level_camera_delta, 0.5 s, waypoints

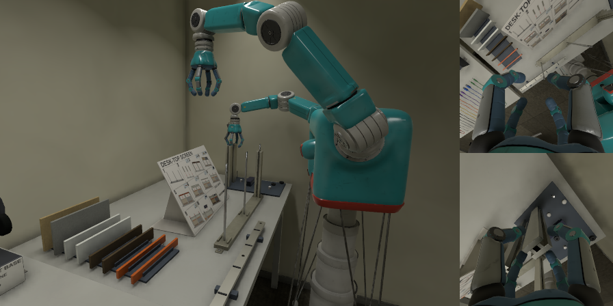R 32 239 1449, -1 100 0, 93 0 -36, 50, tips 0 -32 123, 32 0 123, 0 32 123, -32 0 123. L -87 -35 841, 0 100 0, 25 0 97, 50, tips 0 31 123, 32 0 123, 0 -32 123, -32 0 123. Base. Camera 477, 1 19 98, 100 -3 0

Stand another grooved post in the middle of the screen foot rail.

R500503499501499500480t500512500i488500500m500489500r512500500 L500500500500500500501t500500500i501500501m500499501r499500501 B500500500
